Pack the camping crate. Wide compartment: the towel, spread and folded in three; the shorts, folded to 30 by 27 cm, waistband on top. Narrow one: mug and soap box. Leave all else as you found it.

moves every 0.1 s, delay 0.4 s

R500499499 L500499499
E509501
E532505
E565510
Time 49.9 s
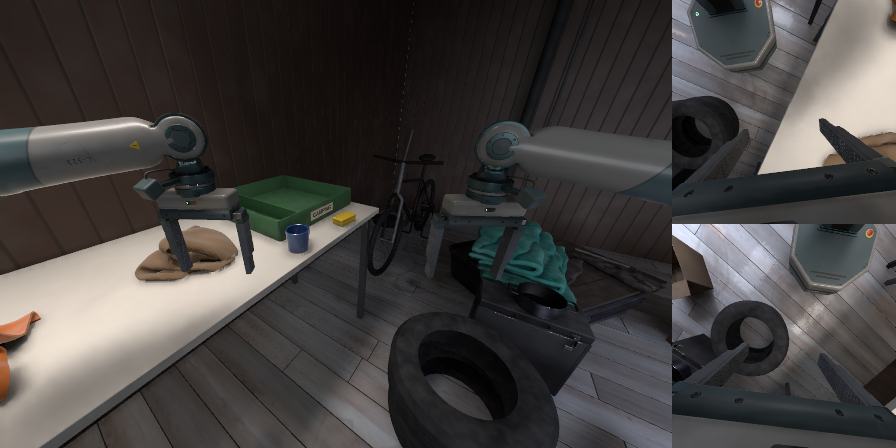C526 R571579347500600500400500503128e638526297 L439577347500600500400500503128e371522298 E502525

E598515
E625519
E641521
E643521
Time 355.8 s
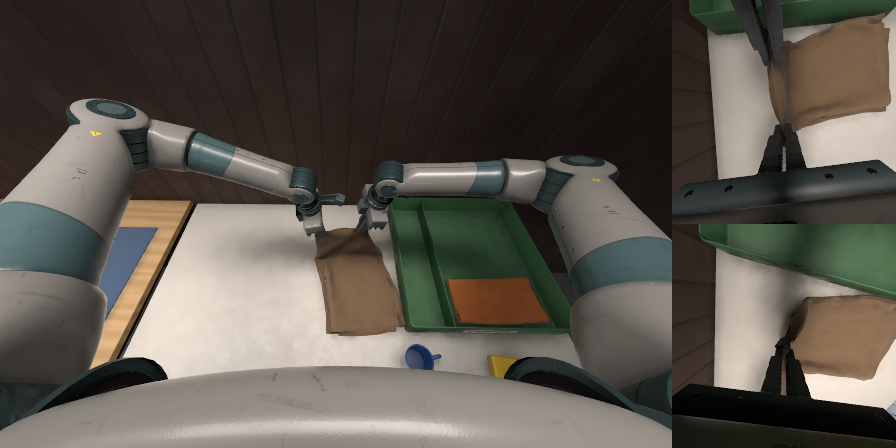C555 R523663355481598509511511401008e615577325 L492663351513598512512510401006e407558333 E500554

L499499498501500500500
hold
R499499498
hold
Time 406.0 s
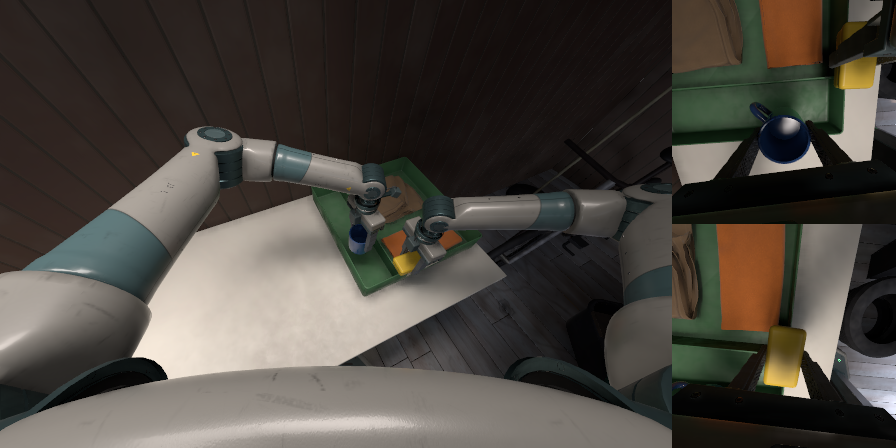C555 R563673331501600500538500408060e638576307 L523665350500600500550500413079e443572338 E500554

R473502506501499500500 L489501538501489500500
R474502506501499500500 L489501536501490500500
R476502506501498500500 L489502532501491500500
R478501506 L490502530501491500500
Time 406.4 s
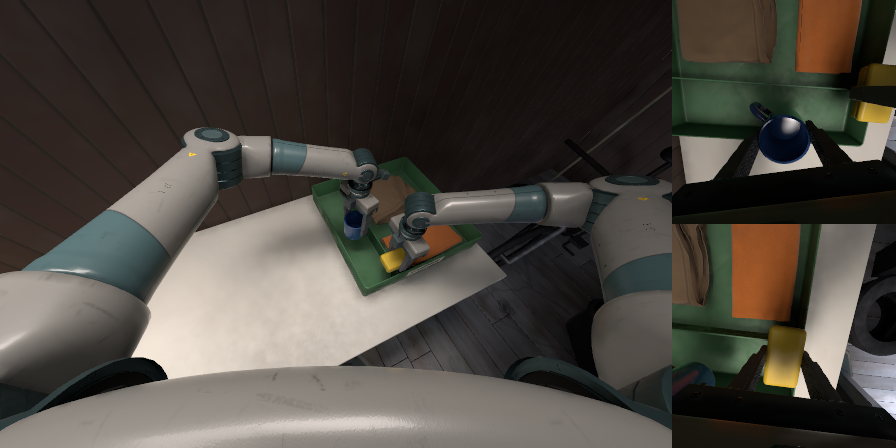C555 R553673333501600500540500408060e630579314 L519666365500600500561500421079e443573337 E500554

R480501505 L491502527501492500500
R482501504500499501500 L492501525501492500500
R484502503 L493501522501494500500
R486501503500499500500 L494500519501495500500
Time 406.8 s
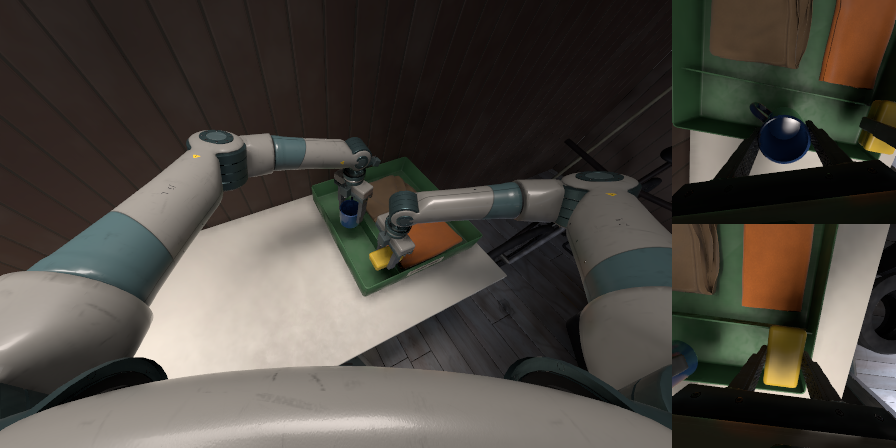C555 R545674335501600500541500409060e623581319 L516666376500600500570500429079e445574337 E500554

R490500501 L495500512501496500500
hold
R498499499
hold
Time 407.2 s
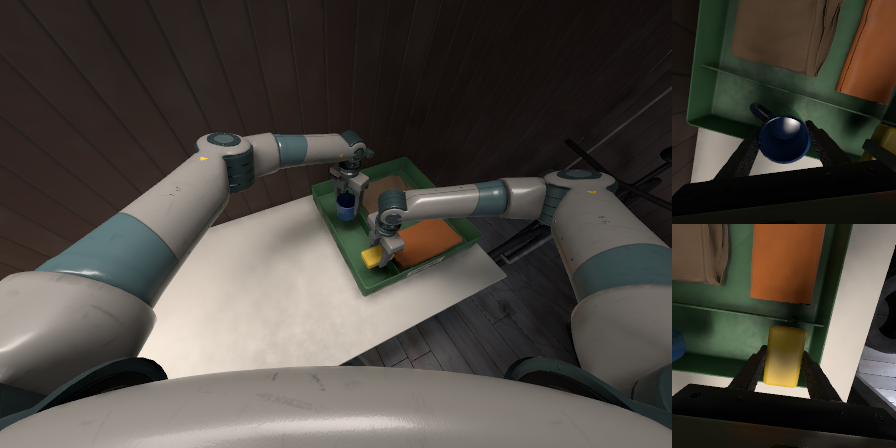C555 R538676338500600501542500409060e617583322 L513668387500600500577500437079e448575337 E500554

hold
hold
hold
R500499499
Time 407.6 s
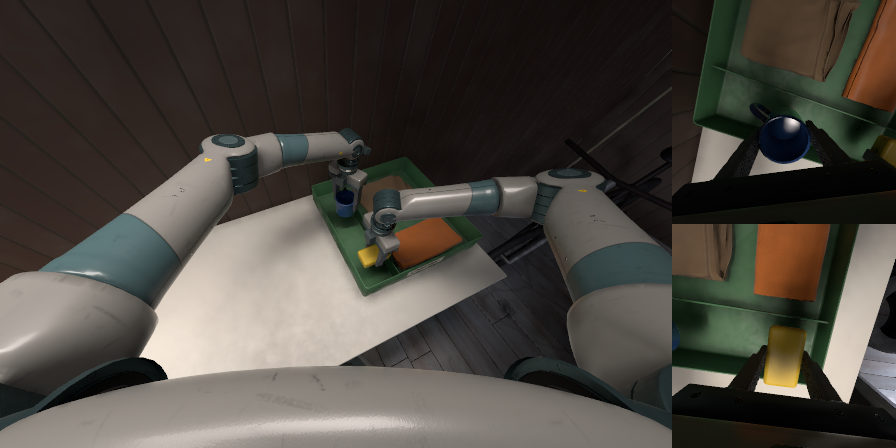C555 R536676338500600501543500410060e615583323 L512668390500600501579501439079e450576336 E500554

hold
hold
R499499499
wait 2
R498504499e497499502 L498504498
R498509498 L498510498
R498516498 L497517498
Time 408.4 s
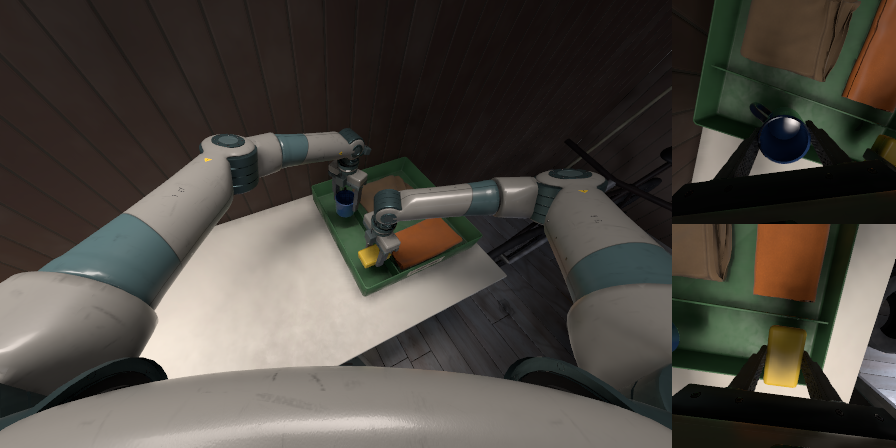C555 R536676338500600501543500410060e615583323 L512668391500600501579501439079e450576336 E500554

R497520498 L497521498
R498523499 L497523498
R498524499 L498525498
R499524499 L498524499
R499525499 L499525498
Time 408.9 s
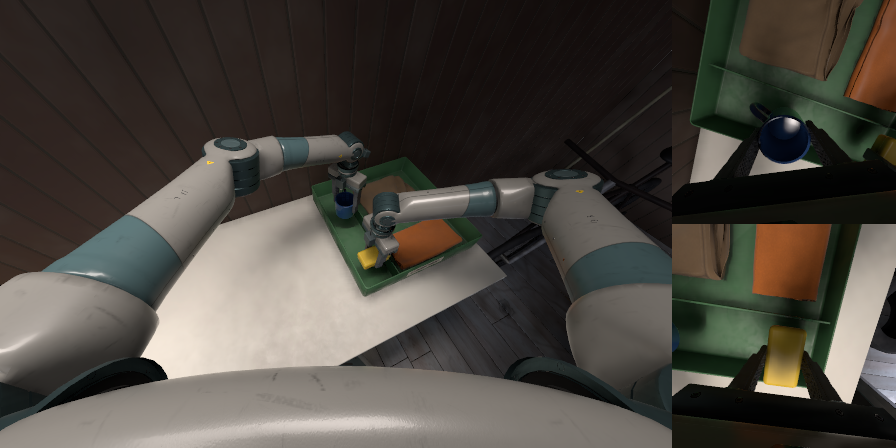C555 R536679338500600500543500410060e614584323 L512671391500600501579501439079e450578336 E500554

R499525499 L498524499500500500500
R499524499 L499524498
R499521499 L499520499
R500517499 L499516498
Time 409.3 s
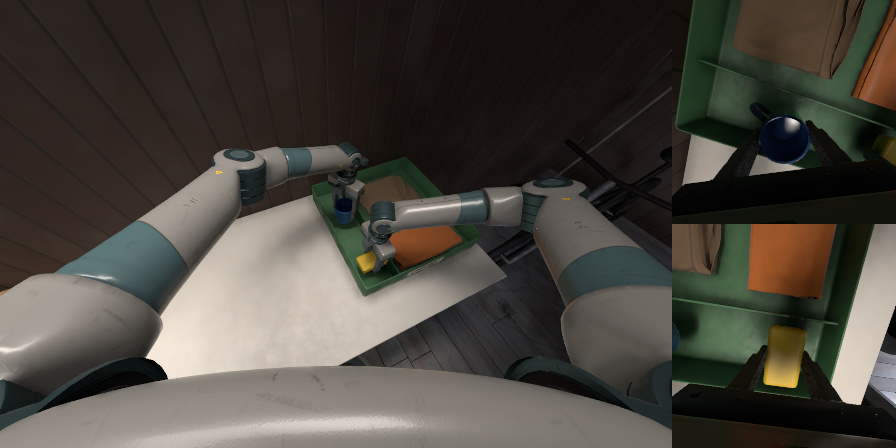C555 R535688338500600500543500410060e612590322 L511681390500600500579500439079e453583334 E500554

R500511499 L499509498
hold
hold
hold
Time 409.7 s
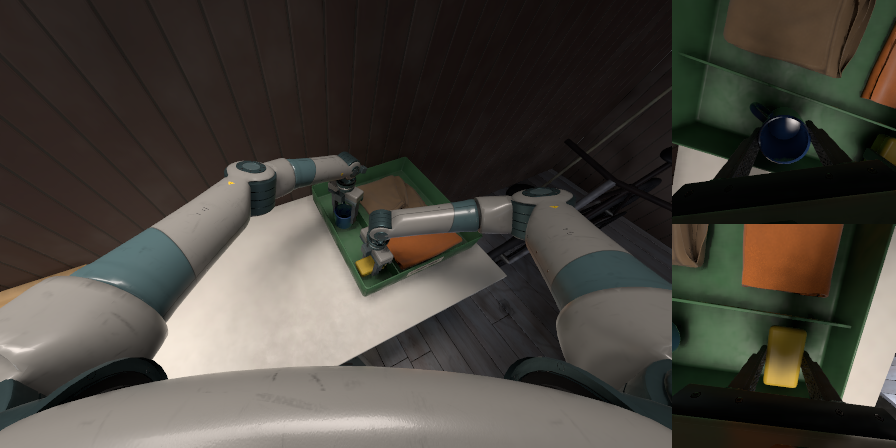C555 R535697338500600500543500410060e610595320 L511689390500600500579500439079e458589332 E500554

hold
hold
hold
hold
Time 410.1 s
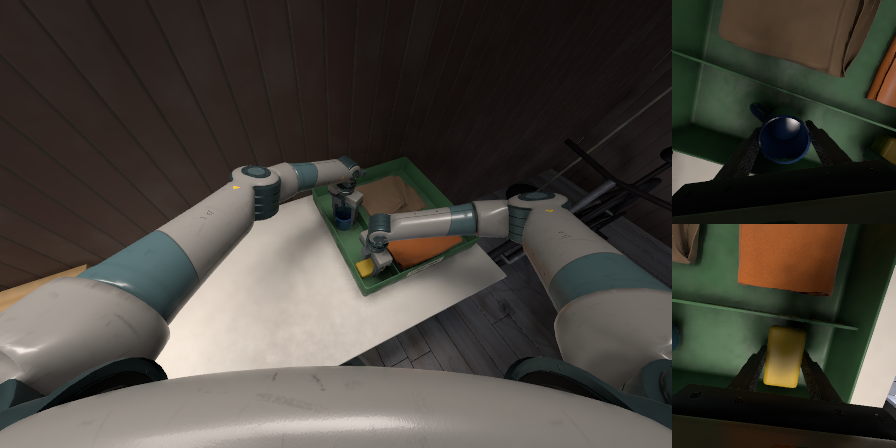C555 R535700338500600501543500410060e610596320 L511692390500600500579500439079e459590331 E500554

R499498499
hold
L499498498
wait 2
R499499499
R499500499 L499500498
R499501499 L499501498
R499502499 L499502498
R499502499 L499501498
R499502499 L499501498
R499501499 L498501498
R499498499 L499498498
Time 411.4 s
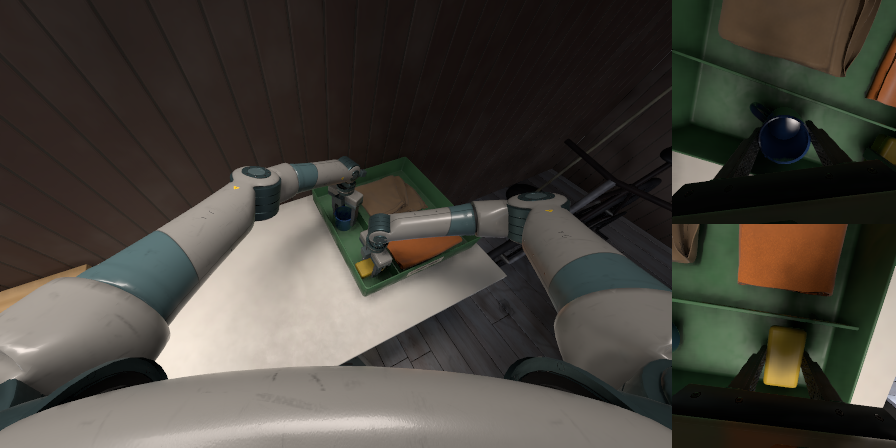C555 R535700338500600501543500410060e610596320 L511693390500600500579500439079e459591331 E500554

hold
hold
hold
hold
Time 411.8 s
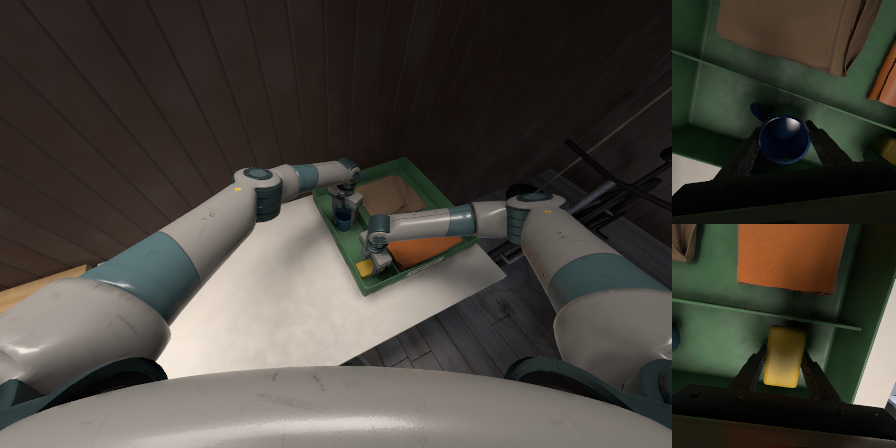C555 R535701338500600500543500410060e609597320 L511694390500600500579500439079e460591330 E500554

hold
R500499499500500500515 L498498498500500500516
hold
R500500499 L498499498
hold
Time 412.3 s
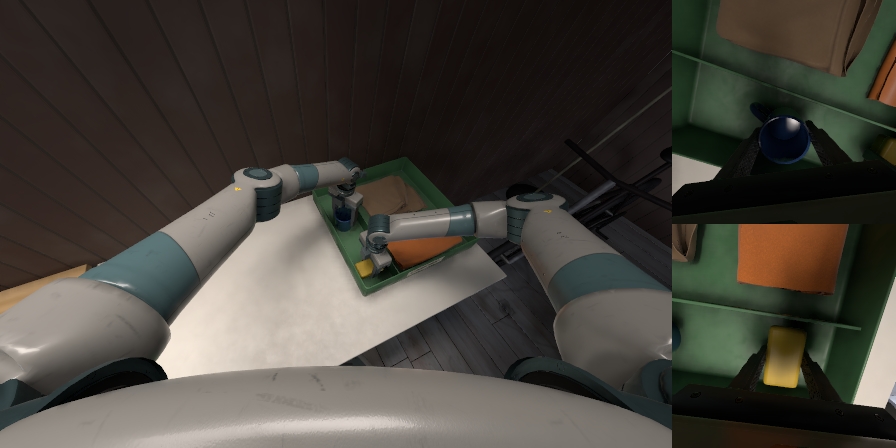C555 R535701338500600501543500410060e609597320 L511693390500600500579500439079e460591330 E500554

hold
hold
hold
hold
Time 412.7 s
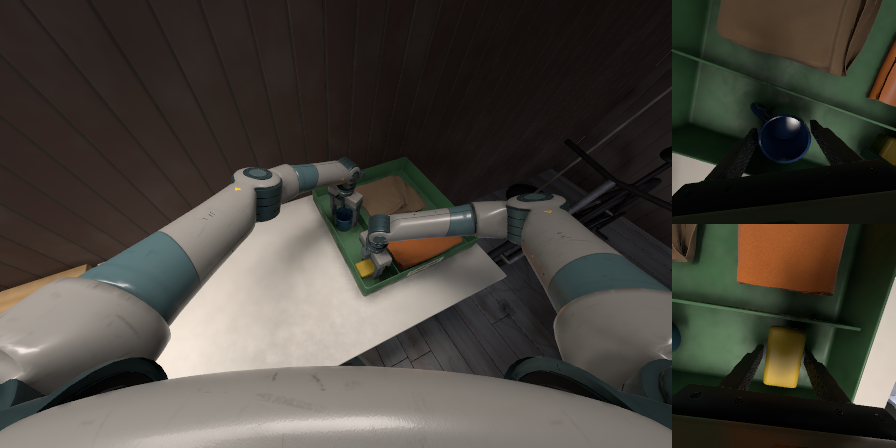C555 R535701338500600500543500410075e609597320 L511693390500600500579500439095e460591331 E500554

hold
R499496499 L499496499
R499493499 L499492499
R499486499 L499485499
R499480499 L499479498
R499472499 L499472498
R499466499 L499466498
R499461499 L499461498
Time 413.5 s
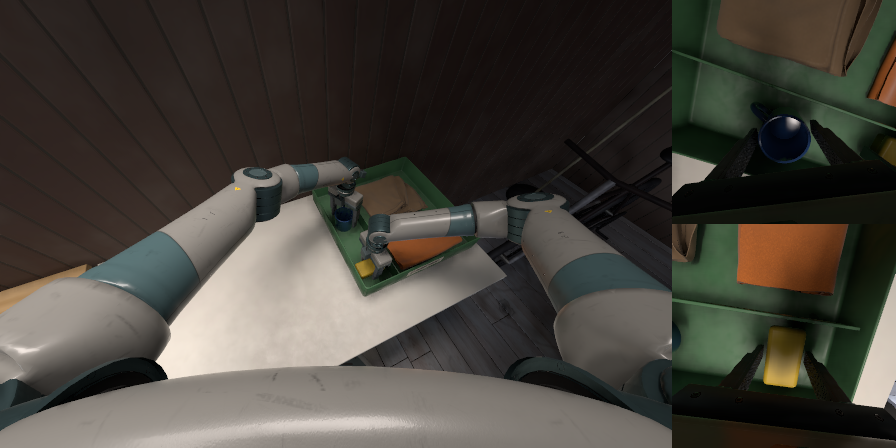C555 R535701338500600500543500410075e610597320 L511693390500600500579500439095e460591331 E500554

R499459499 L498458498
R499459499 L499458498
R499462498 L498461498
R499472499 L499472498
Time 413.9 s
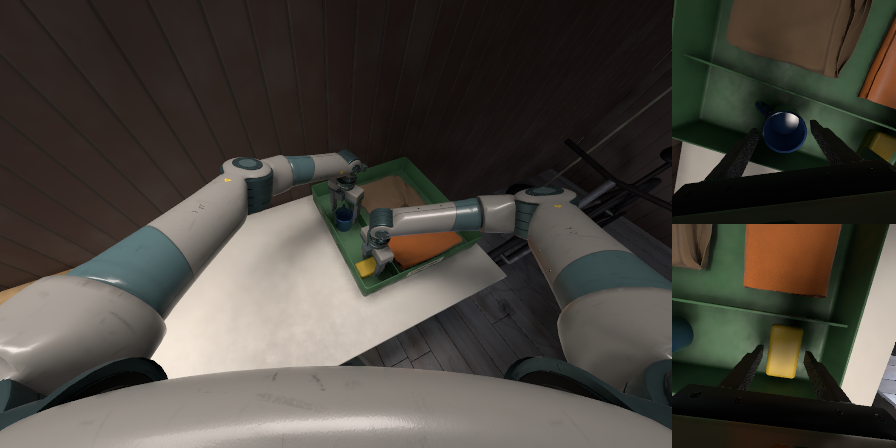C555 R535692338500600501543501410075e612592321 L511685390500600500579501439095e455586333 E500554

L499485498
hold
L499498499
R499499499
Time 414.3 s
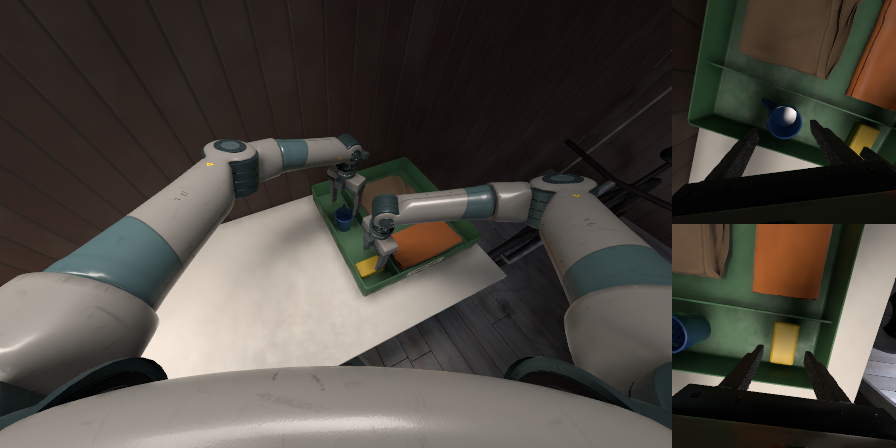C555 R535678338500600501543501410075e614585322 L511671390500600501579501439095e449577336 E500554

hold
hold
hold
R498498498
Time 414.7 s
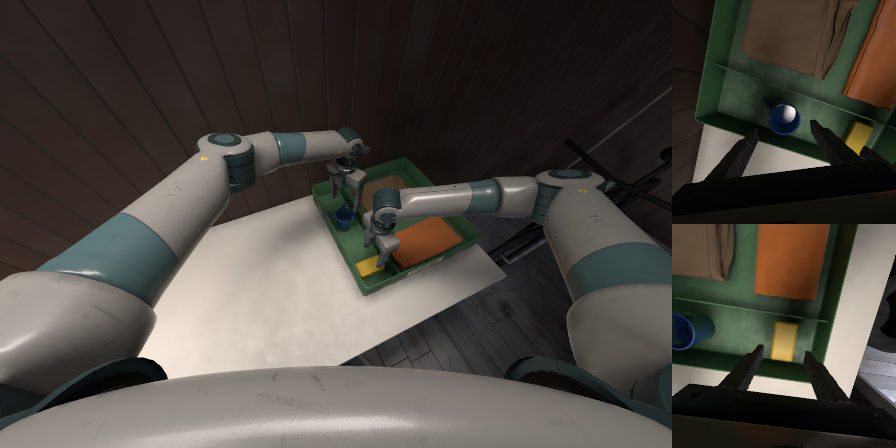C555 R535675338500600500543500410075e615583323 L511667390500600500579500439095e448575337 E500554

hold
hold
R499499499
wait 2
R504495496 L494495493
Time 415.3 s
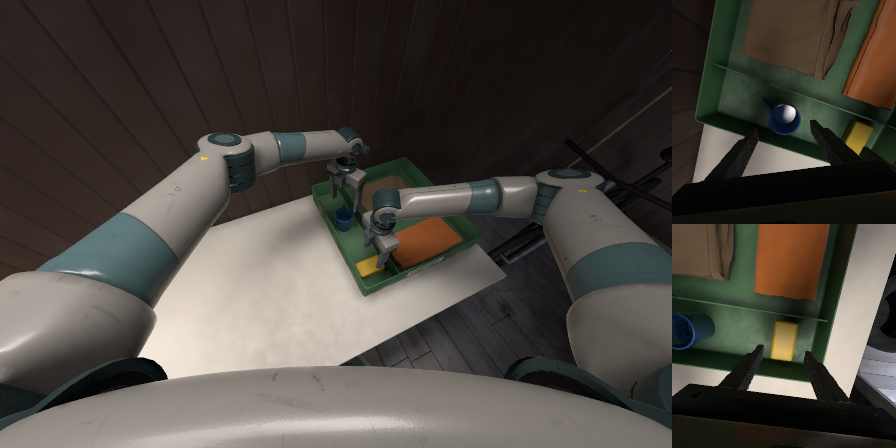C555 R535675338500600500543500410075e615583323 L511667390500600500579500439095e448575337 E500554

R509490494 L488490488
R514484491 L481485483
R517481489e517485494 L478483479500501499500
R521480487 L475482476
R524481486499501500500 L472483473
R529484485 L469486470499501500500
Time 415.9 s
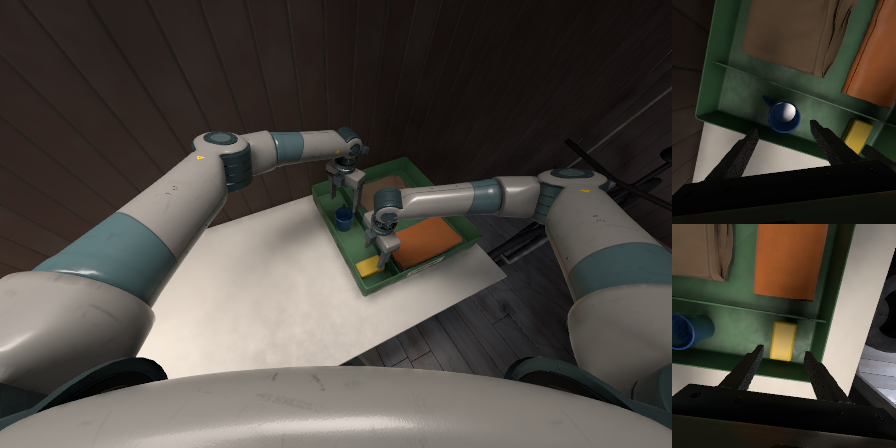C555 R536674337500600500543500410075e616583322 L510666389500600500579500439095e445574337 E500554

R531485484 L467488468499502500500
R534486483500501500500 L466489466499502500500
R535487482500502500500 L466489465499502500500
R536488482 L465490465499502500500
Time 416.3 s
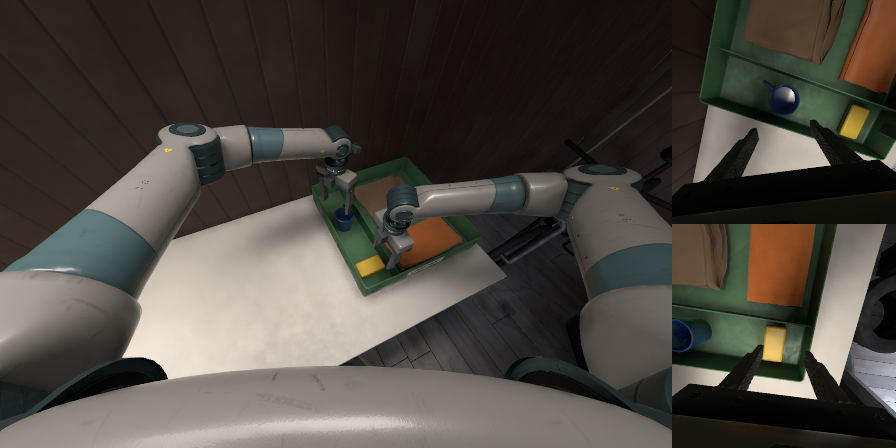C555 R543667334500600501542500409075e624578319 L502660381500600501579500438095e431570337 E500554

R537488482 L465490465499502500500
R538489482499501499500 L465491465499502500500
R539489482499502499500 L465492465499502500500
R540490482 L465493465499502500500
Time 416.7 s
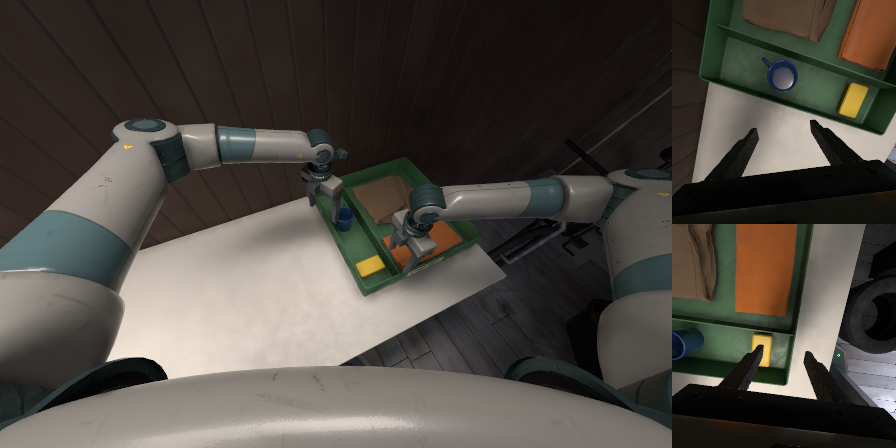C555 R555663328500600500541500409075e635574311 L491657370501600501577500437095e416567334 E500554

R542491482500502500500 L464494464499502501500e465492484
R543492481 L464494464499503501500
R544493481 L465495463
R544494481500501500500 L466495464500502500500
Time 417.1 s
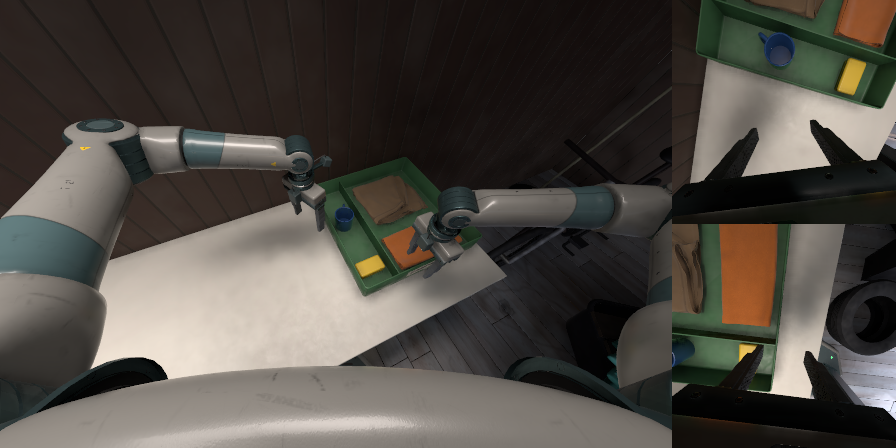C555 R568659323500600500539500408075e647569300 L479654358501600501576500435095e401564330 E500554

R543495483500502499500 L467497465500502500500
R540496484 L469498468
R536497485 L472498471499502500500
R532498487500501500500 L476499475
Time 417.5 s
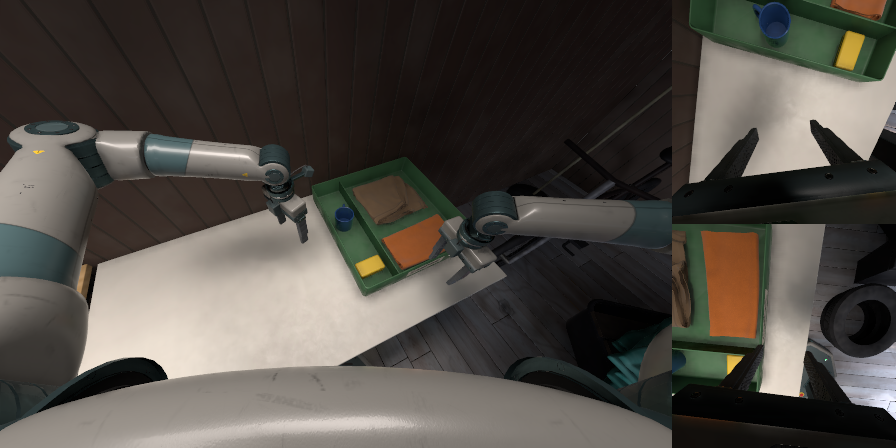C555 R583656317500600500538500407075e658565284 L467652346500600501574500433095e388562323 E500554

R527499489 L480499479
R518499493 L487499486
L493499493
hold
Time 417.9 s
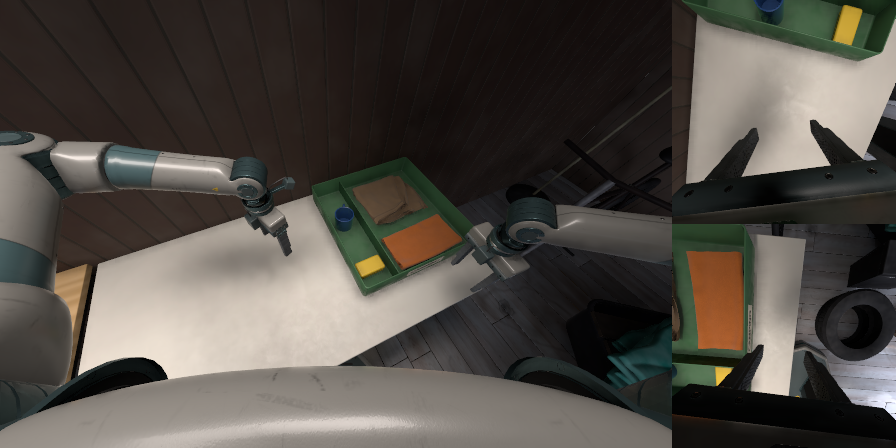C555 R598655312500600500536500407075e666561268 L457651335500600501573500431095e376561315 E500554

hold
hold
hold
hold
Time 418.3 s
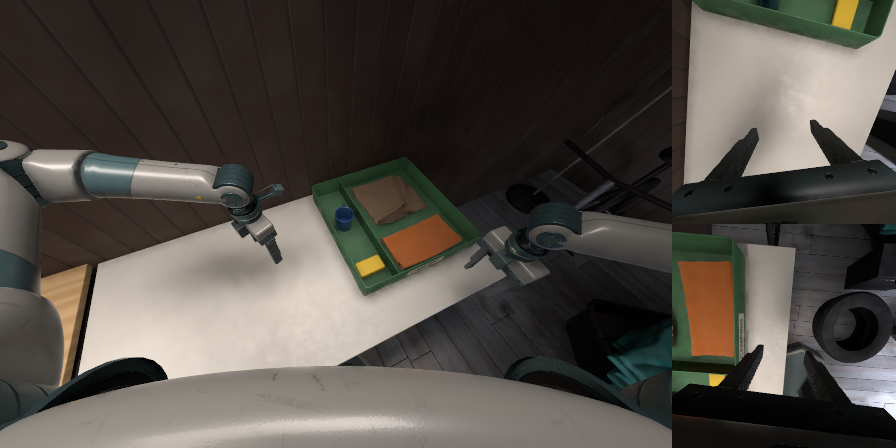C555 R605655310500600500536500407075e668559260 L452651330501600501572500431095e371561311 E500554

hold
hold
hold
hold
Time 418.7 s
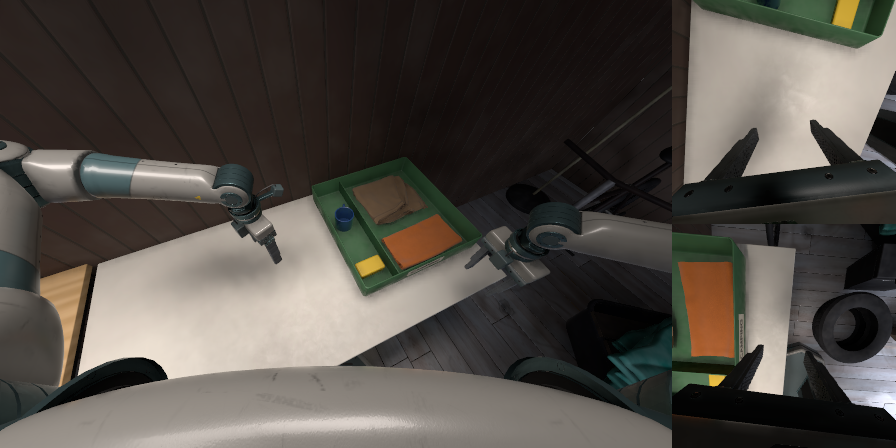C555 R605655310500600500536500407075e668559260 L451651330500600500572500431095e371561310 E500554

hold
hold
hold
hold
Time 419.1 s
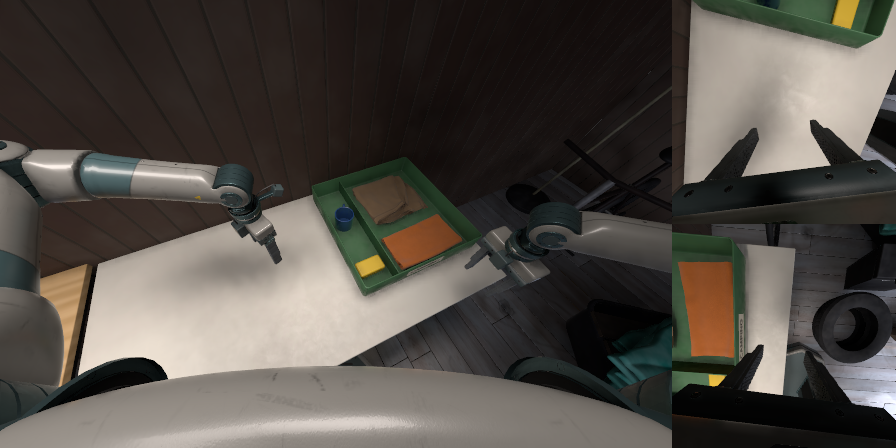C555 R605655310500600500536500407075e668559260 L451651330500600500572500431095e371561311 E500554

hold
hold
hold
hold
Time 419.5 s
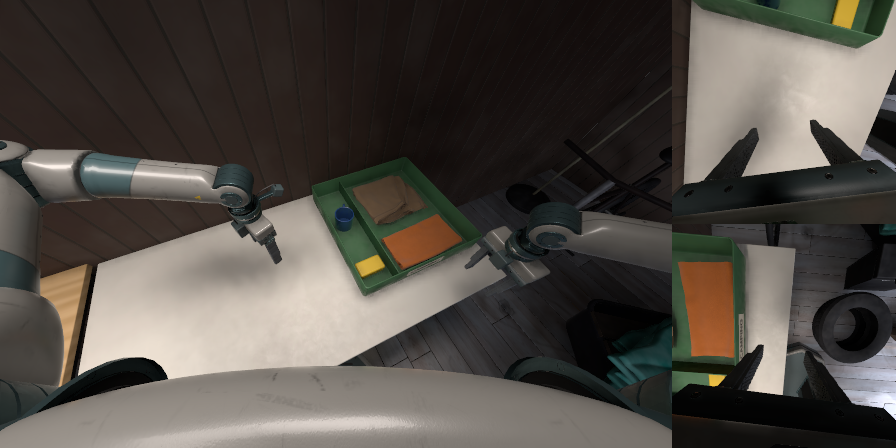C555 R605655310500600500536500407075e668559260 L451651330500600500572500431095e371561311 E500554

done
